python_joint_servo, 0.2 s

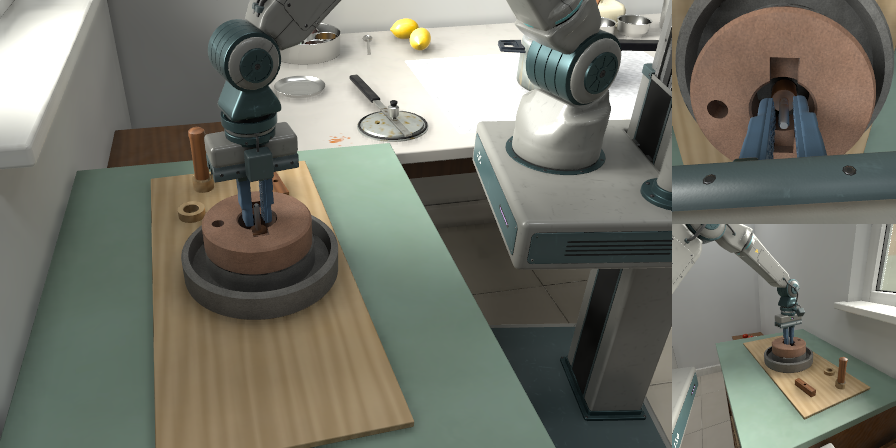R joints -28 35 0 93 0 52 98, 548 250 107, 0 0 -100, -94 -34 0, 15. Torso joints 455. Camera 450 1011 602, -1 -83 -56, -100 2 0
arm.servo_j([-0.480, 0.609, -0.007, 1.624, -0.002, 0.907, 1.703])
arm.gripper.move(0.015)
torso.move(0.455)

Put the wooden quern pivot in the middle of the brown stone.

arm.servo_j([-0.481, 0.610, -0.007, 1.624, -0.002, 0.906, 1.703])
arm.gripper.move(0.021)
